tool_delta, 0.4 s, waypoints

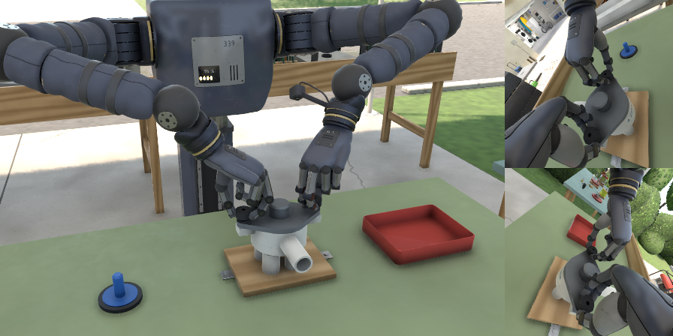R -15 423 735, 0 100 -1, 100 0 7, 20, tips 17 28 124, 23 64 126, 5 63 125, -10 41 57, -22 41 52. L 114 423 778, 0 100 1, 52 0 85, 20, tips 15 -29 124, 23 -64 125, 6 -64 125, -10 -41 57, -22 -41 52. Base. Camera 558, 0 42 91, 100 0 0

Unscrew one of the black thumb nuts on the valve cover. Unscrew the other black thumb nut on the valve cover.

R499500500501501424485t499527490i498485495m500487494r499501499l500501499 L500500500500500425485t503474491i498514495m500513495r500500500l500499499 B500500500
